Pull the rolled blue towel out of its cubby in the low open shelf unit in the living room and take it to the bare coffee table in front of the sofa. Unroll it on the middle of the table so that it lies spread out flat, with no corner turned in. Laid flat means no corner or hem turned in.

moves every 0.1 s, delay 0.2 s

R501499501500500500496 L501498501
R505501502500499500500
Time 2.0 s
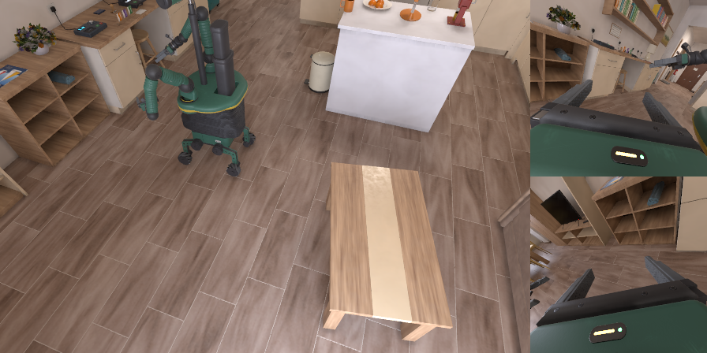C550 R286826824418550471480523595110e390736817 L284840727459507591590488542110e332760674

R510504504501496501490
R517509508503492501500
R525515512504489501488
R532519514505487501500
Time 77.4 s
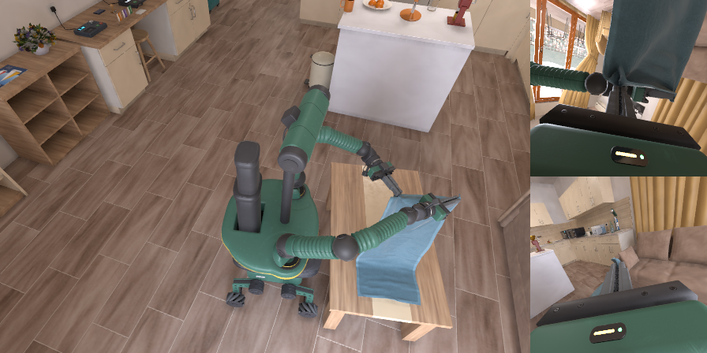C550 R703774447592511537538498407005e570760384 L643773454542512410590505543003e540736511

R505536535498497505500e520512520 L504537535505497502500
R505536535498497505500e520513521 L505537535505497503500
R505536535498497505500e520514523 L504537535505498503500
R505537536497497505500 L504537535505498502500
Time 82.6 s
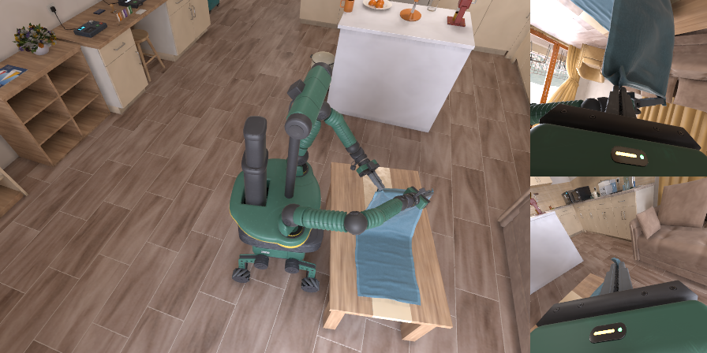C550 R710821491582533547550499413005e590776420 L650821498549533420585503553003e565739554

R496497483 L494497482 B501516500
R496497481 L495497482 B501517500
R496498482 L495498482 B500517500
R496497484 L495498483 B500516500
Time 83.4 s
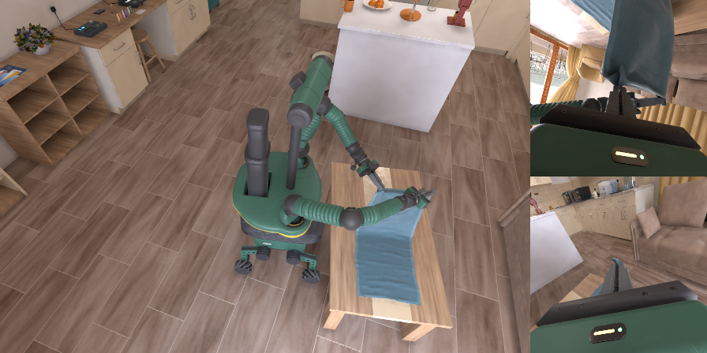C550 R710821491582533547550499413005e586777425 L650821497549533420585503553003e567739566

R496497485 L495498484 B501515500
R497497485 L495498484 B500514500
R497497486 L495497485 B500514500
R496496486 L495497486 B501514500
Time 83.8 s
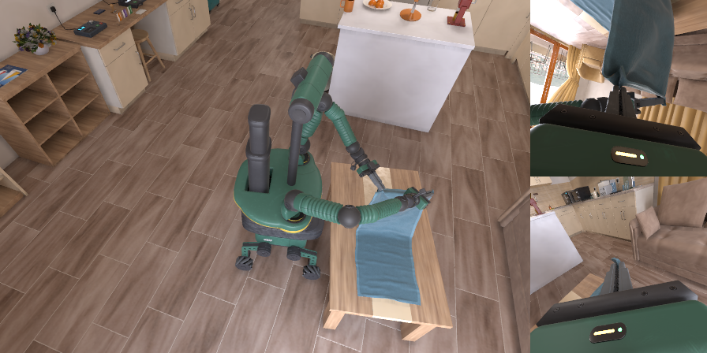C550 R710821490582533547549499413005e585777428 L650821497549533420585503553003e569739571

R497497487 L495498486 B501513500
R498497488 L496498487 B501512500
R497496487 L495498487 B500512500
R497497488 L495498487 B500512500
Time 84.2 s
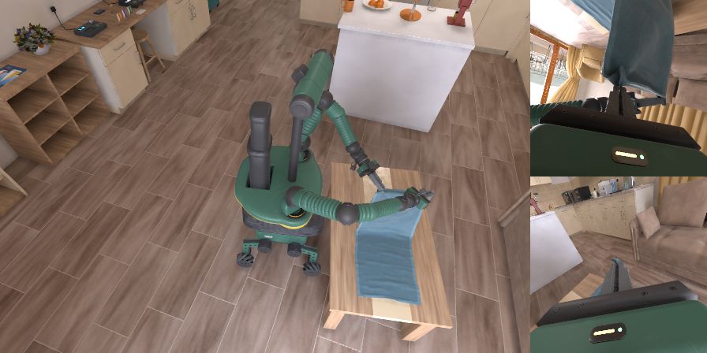C550 R710822490582533547550499413005e583777431 L650821497549533419585503553003e571739575

R497497490 L495497489 B501511500
R498497491 L496498489 B501510500
R498497490 L496498489 B500510500
R497496490 L496497490 B500509500
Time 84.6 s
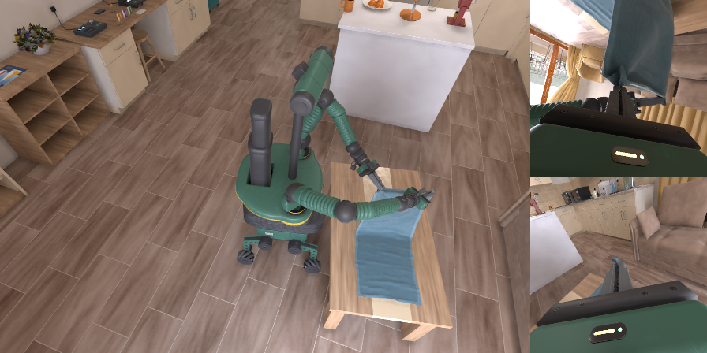C550 R710821490582533547550499413005e582778434 L650821497549533420585503553003e573739579

R497496492 L496497492 B500508500
R498497493 L496498492 B500508500
R498497493 L496498492 B501507500
R498496494 L496498493 B501506500
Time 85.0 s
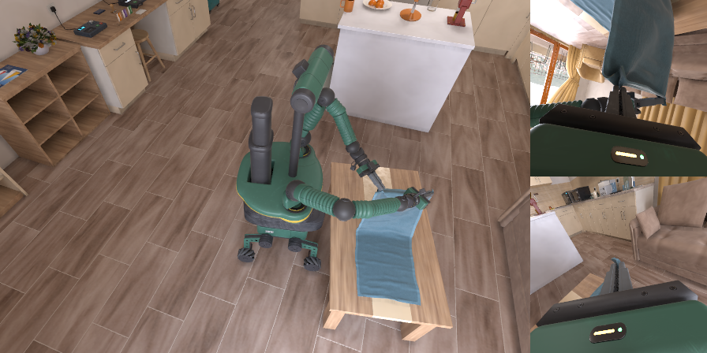C550 R709821490582533547550499413005e581778437 L650821497549533420585503553003e574740582

R499497495 L497498494 B500506500
R499497495 L497497495 B500505500
R499496497 L497497496 B500504500
R499497497 L497498496 B500503500
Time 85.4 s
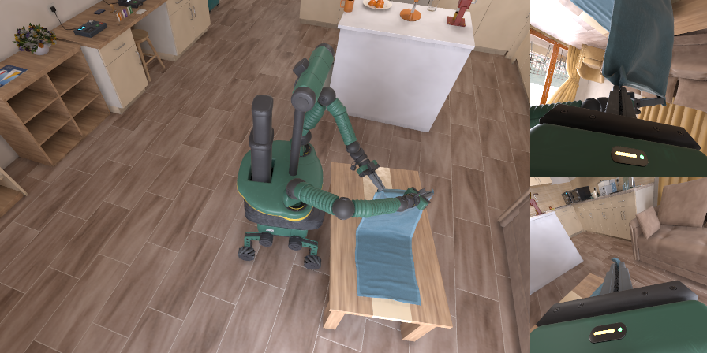C550 R710821490582533547550500413005e581778439 L650821497549533420585503553003e575740584

R499497498 L497498497 B500503500
L497497498
R499497500 L497497499
hold
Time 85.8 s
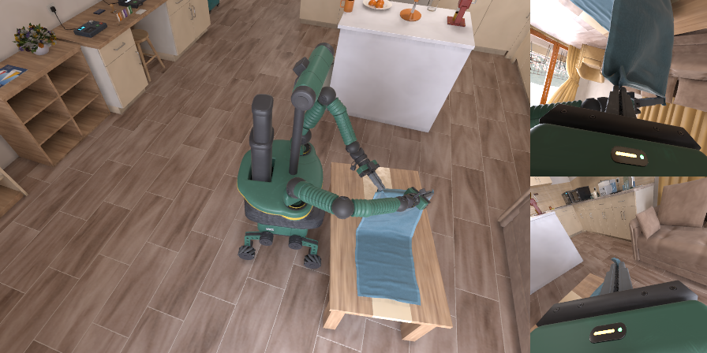C550 R710821490582533547550500413005e580778440 L650821497549533420585503553003e576740585

L497498499
hold
R500496501
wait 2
R499498501500500500500 L499498501500500500500
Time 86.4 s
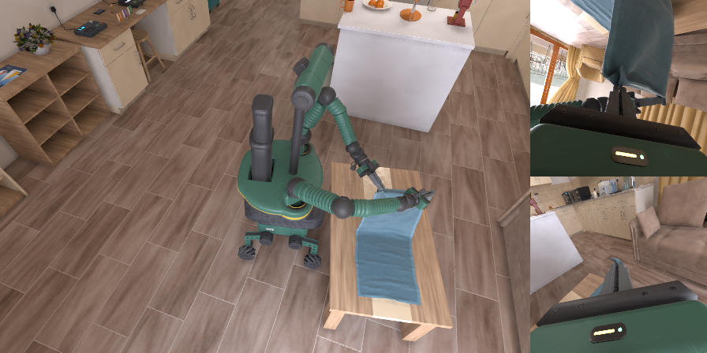C550 R710821490582533547550499413005e580778440 L650821497549533420585503553003e576740585

hold
hold
L498498500
hold
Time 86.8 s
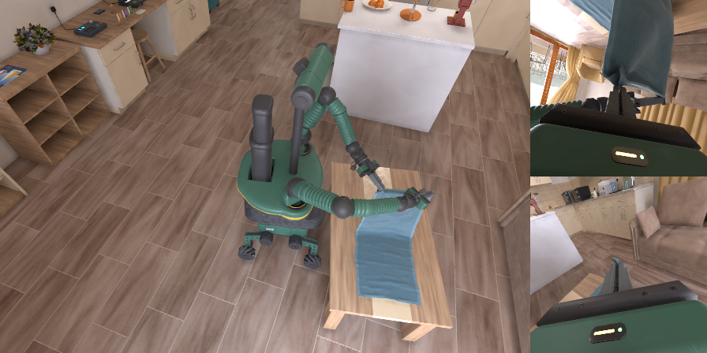C550 R709822490582533547550500413005e580778440 L650821497549533420585503553003e576740586

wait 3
R500503507 L499503506
R501510514499500500500 L499510513501500501500
R502519523499501501500 L501520522503500502500
R503527531499501502500 L503529531504500503500
R504533537498501502500 L503534536504500503500
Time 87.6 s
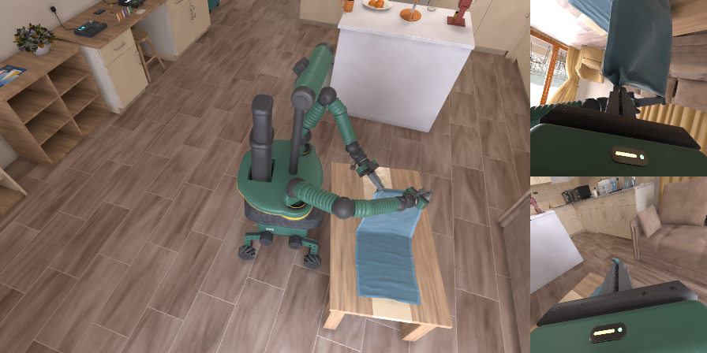C550 R710824493582534547550500413005e582779440 L650824500549534420585503553003e577740586

R504536538498501503500 L504536538504500503500
R503536538498501503500 L504536539505500503500
R503536538498501502500 L503536539505500503500
R503536539499501502500 L503537539505499504500
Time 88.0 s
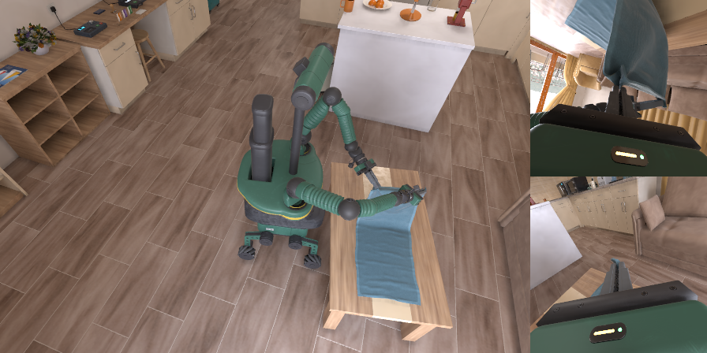C550 R712839507581538545548500413005e590787444 L652838514548540422585503553003e585743589

R504536539499501503500 L504537538505499504500
R504535538498501503500 L504537538505500503500
R503535538498501502500 L504536539505500503500
R504536538499502502500 L504536539505500503500
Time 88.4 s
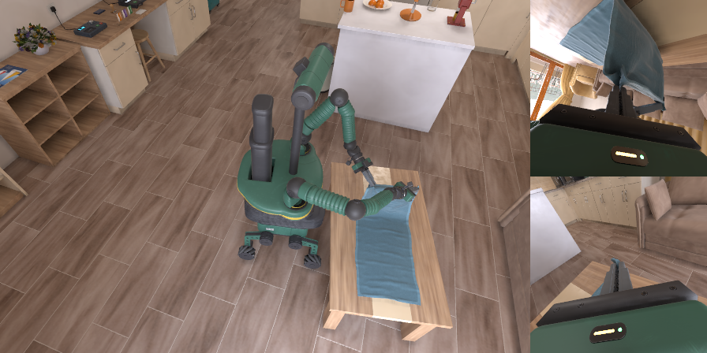C550 R713855524580542543547500412005e601798451 L654855531546548425584503554003e596749594

R504536538499502503500 L504537539505499503500
R503536537498501503500 L504537538505499503500
R503535537498501502500 L503536538505500504500
R503535538499501502500 L503536539506500504500
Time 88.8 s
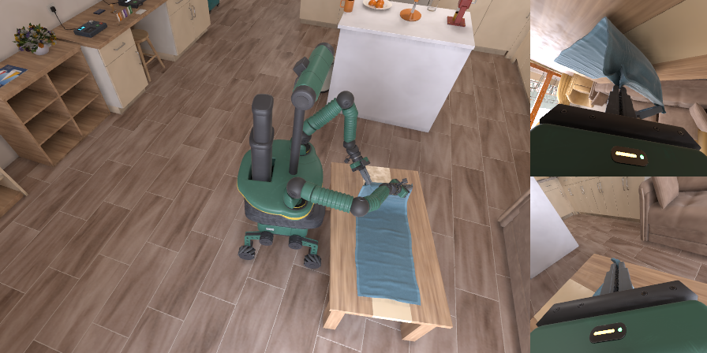C550 R715872541579546541546500411005e609809463 L656871548544555429584503554003e607758601

R504535537499501502500 L503536539506499503500
R503535536499501502500 L503535537505499503500
R503533534499501502500 L504534535505500503500
R503528529498501502500 L503530531505500503500
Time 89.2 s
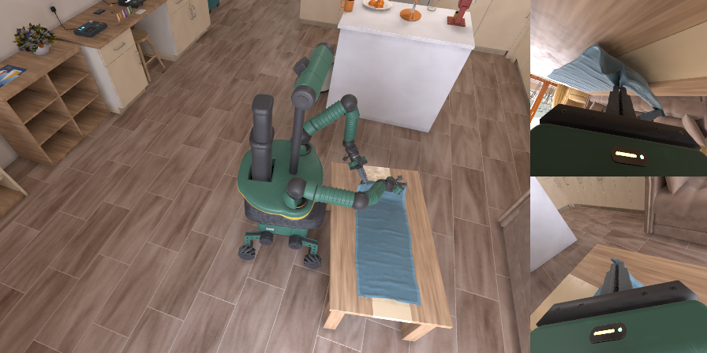C550 R717888557577550539545500411005e615820480 L658888564541562433584503554003e614769609

R503523524 L502524526504499502500
R502518519499501501500 L501519520504499502500
R502515515500501501500 L501516516
R502514513500500501500 L501514514503500502500
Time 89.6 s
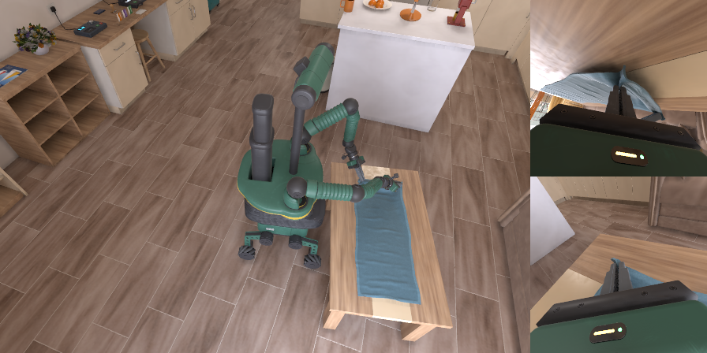C550 R719902570576554537544500410005e615829498 L660902578539567437584503554003e619779614

R502513512499500501500 L501512512503500502500
R502508509 L501508509
R501503506 L500505506502499501500
R500500502
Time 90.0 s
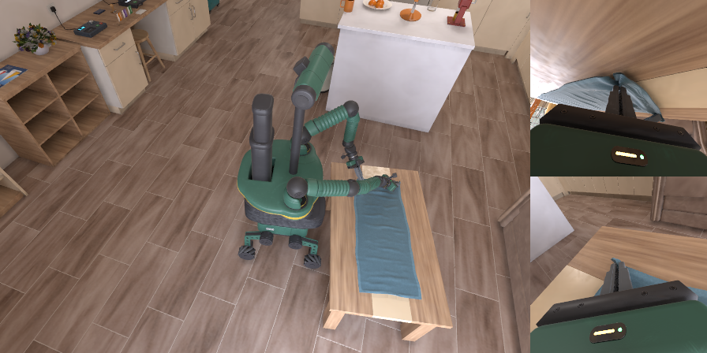C550 R720909577575556536544500410005e612835511 L661909585537571440584503554003e621784616

L499499500
R499498499500500500500
hold
hold
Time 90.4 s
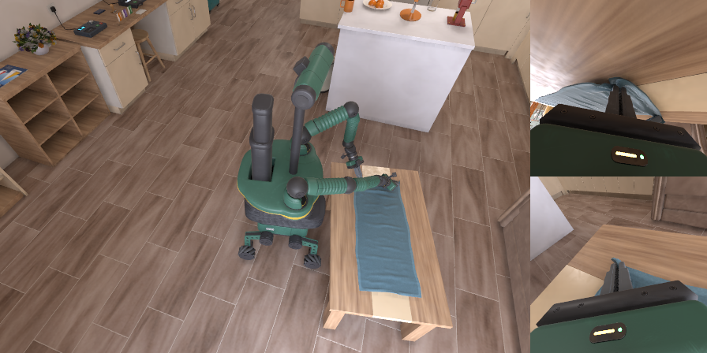C550 R720911579575556536544500410005e610837516 L661911586537572441584502555003e621786616

R499497498500500500540 L499497499500500500540
R499497498500500500540 L499497499500500500540
R499498499500500499531 L500497499500500500539
hold
